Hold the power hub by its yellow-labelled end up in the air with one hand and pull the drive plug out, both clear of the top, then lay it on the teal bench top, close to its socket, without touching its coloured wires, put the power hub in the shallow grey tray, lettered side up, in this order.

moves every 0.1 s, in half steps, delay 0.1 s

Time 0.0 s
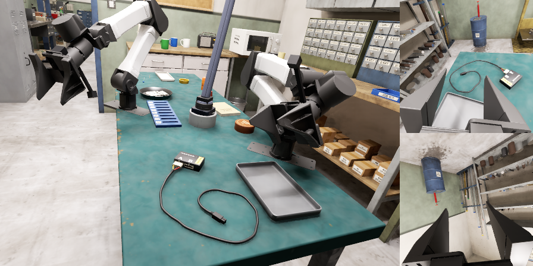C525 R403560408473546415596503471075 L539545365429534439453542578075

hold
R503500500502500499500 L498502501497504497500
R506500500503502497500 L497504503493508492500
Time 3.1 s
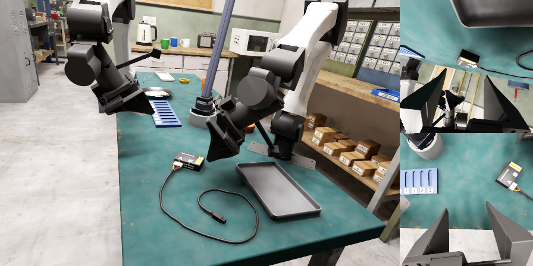C525 R473560406544587521547498412075 L513573379430568521477507403075

R513498499 L497504503489516499500
L498502501494508500500
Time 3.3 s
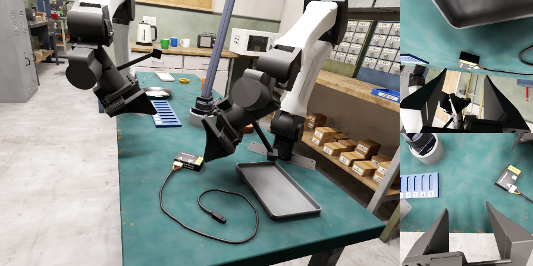C525 R475560406547585523546499411075 L513574380431569523469501405075

hold
R503500500
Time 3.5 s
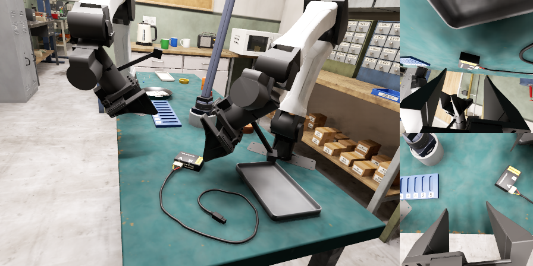C525 R475560406547585523546499411075 L512574380432569524467500406075

L500500500500500500489
L497504500
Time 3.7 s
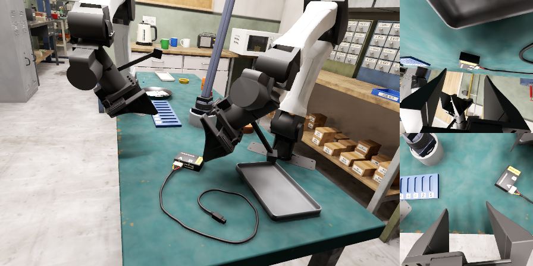C525 R475560406547585523546499411075 L513574380432569524467500406075

L490512504497502500500
L486526505496502501500
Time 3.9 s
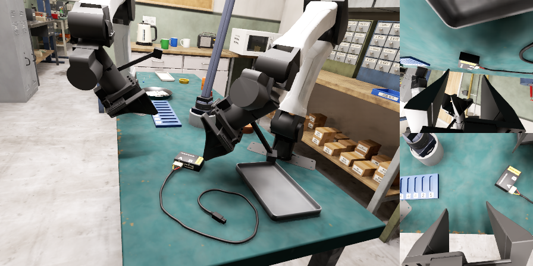C525 R475560406547585523546499411075 L512574380432569524467500406064

L481538506493502501500
L483542504494502500500
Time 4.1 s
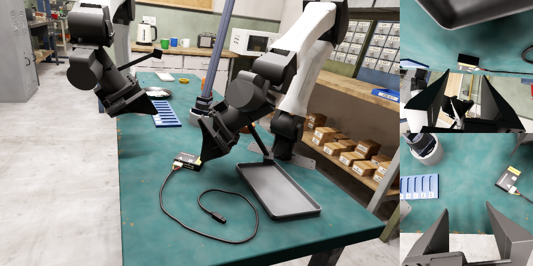C525 R475560406547585523546499411075 L510577380431569523466497406064

L484540503
L490530504498500501500
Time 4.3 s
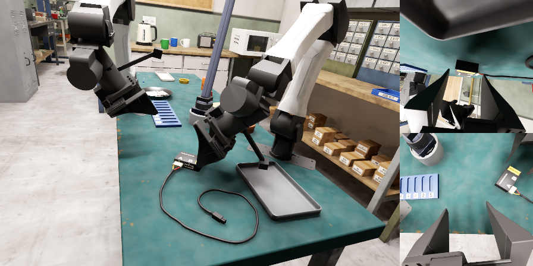C525 R475560406547585523546499411075 L508581381432570522465495406064

L495522504
L500514503
